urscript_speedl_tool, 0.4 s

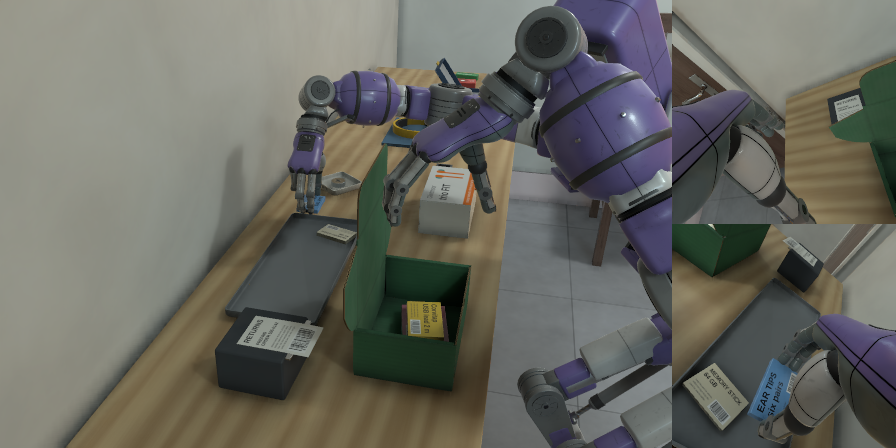R -55 629 1318, 0 100 0, -24 0 -97, 65, tips 15 5 125, 24 85 125, 6 85 125, -10 41 60. L 124 368 749, 0 100 0, 100 0 9, 96, tips 15 12 123, 21 -106 124, 4 -106 125, -13 -107 122. Base. Camera 720, 0 46 89, 100 1 0

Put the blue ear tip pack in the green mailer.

speedl(in_tool([0.213, 0.034, -0.053, -0.02, 0.00, 0.06]), a=5) # right
rq_move(122) # right
set_thumb([0.000, 0.000, 0.000]) # right
set_index([0.000, 0.000, 0.000]) # right
set_middle([0.000, 0.000, 0.000]) # right
set_ring([0.000, 0.002, -0.006]) # right
speedl(in_tool([0.000, 0.000, 0.000, 0.00, 0.00, 0.00]), a=5) # left
rq_move(0) # left
set_thumb([0.000, 0.000, 0.000]) # left
set_index([0.000, 0.000, 0.000]) # left
set_middle([0.000, 0.000, 0.000]) # left
set_ring([0.000, 0.000, 0.000]) # left
set_base([0.000, 0.000, 0.000])
